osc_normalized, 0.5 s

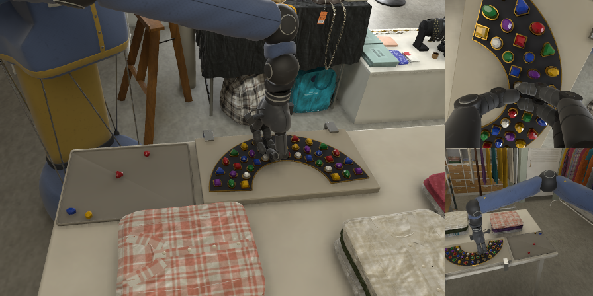R 889 122 23, -1 0 -100, -93 37 1, 0, tips 0 -10 159, 15 9 160, -15 8 160. Base. Camera 1339 -530 725, -52 54 -66, 70 71 3

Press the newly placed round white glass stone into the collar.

[0.004, 0.004, -0.047, 0.000, 0.000, 0.000, 1.00, 0.000, 0.063, -0.024, 0.000, -0.051, -0.026, 0.000, -0.052, -0.030, 0.000, 0.000, 0.000]
